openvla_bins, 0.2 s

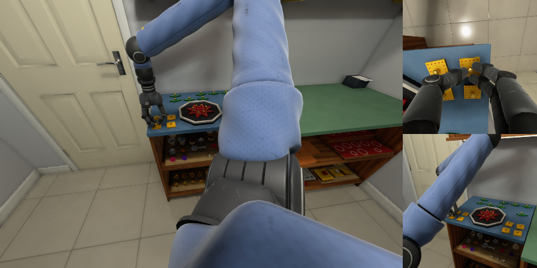R -245 -67 807, 0 77 63, -100 0 -1, 3, tips 0 -15 177, 15 13 179, -15 9 178. Base. Head -64 39. Camera 1271, 0 -77 -63

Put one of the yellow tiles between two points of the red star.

128 129 129 128 128 128 0 128 130 127 128 126 127 128 128 127 128 128 128 128 128
